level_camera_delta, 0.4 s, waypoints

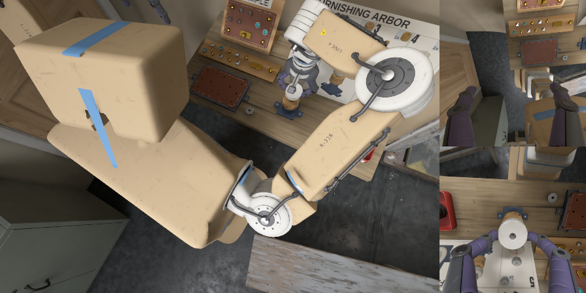R 142 697 380, -1 100 -1, -88 0 48, 48, tips 0 -33 146, 0 32 146. L -278 490 545, 0 100 0, 85 0 -53, 126, tips 0 75 146, 0 -74 147. Base. Camera 848, -13 95 28, 99 14 0

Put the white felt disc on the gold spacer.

R500505501501500500485t500511498i500484497 L500500500 B500500500
